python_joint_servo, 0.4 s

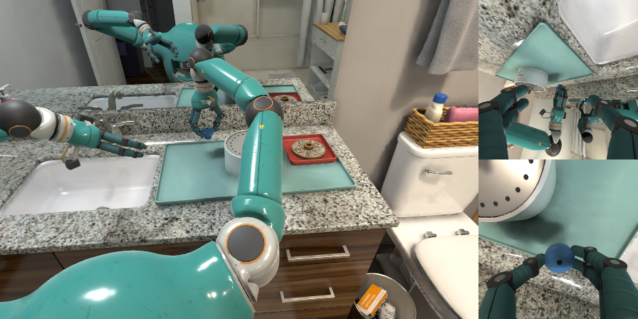R joints 137 60 -90 54 -73 101 101, 651 -277 95, 0 0 -100, -22 98 0, 35, tips 0 -26 145, 12 27 146, -12 26 146. L joints 149 72 -85 120 -80 43 125, 486 -33 189, 38 -69 -62, 83 54 -9, 92, tips 0 55 146, 12 -54 147, -12 -54 147. Torso joints 315. Base. Camera -184 -130 581, 77 -24 -59, -30 -95 -1
right.servo_j([2.391, 1.051, -1.573, 0.945, -1.272, 1.756, 1.764])
right.gripper.move(0.035)
right.move_thumb(0.000, -0.026, 0.145)
right.move_index(0.012, 0.027, 0.146)
right.move_middle(-0.012, 0.026, 0.146)
left.servo_j([2.596, 1.261, -1.479, 2.102, -1.391, 0.745, 2.173])
left.gripper.move(0.092)
left.move_thumb(0.000, 0.055, 0.146)
left.move_index(0.012, -0.054, 0.147)
left.move_middle(-0.012, -0.054, 0.147)
torso.move(0.315)
base.move(0.000, 0.000, 0.000)

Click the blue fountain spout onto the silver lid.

right.servo_j([2.543, 1.094, -1.596, 0.881, -1.255, 1.917, 1.699])
right.gripper.move(0.021)
right.move_thumb(0.000, 0.011, 0.125)
right.move_index(0.012, -0.004, 0.134)
right.move_middle(-0.012, -0.006, 0.134)
left.servo_j([2.595, 1.261, -1.479, 2.103, -1.393, 0.744, 2.175])
left.move_index(0.012, -0.053, 0.147)
